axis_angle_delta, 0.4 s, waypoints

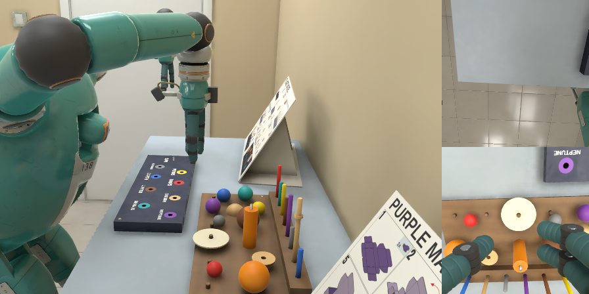R 427 -224 221, 0 0 -100, -2 100 0, 38, tips 0 -28 145, 12 27 146, -12 27 146. L 283 460 216, 0 0 -100, 0 -100 0, 126, tips 0 75 145, 12 -74 147, -12 -74 147. Base. Camera 482 -1041 508, 0 95 -32, 100 1 3

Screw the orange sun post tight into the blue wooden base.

right position: 8.2 0.4 -5.3; rotation: 0.00 -0.01 1.00 24.4; gripper: 3.8; thumb: 0.0 0.0 0.0; index: 0.0 0.0 0.0; middle: 0.0 0.0 0.0
left position: 0.0 0.0 0.0
base: 0.0 0.0 0.0
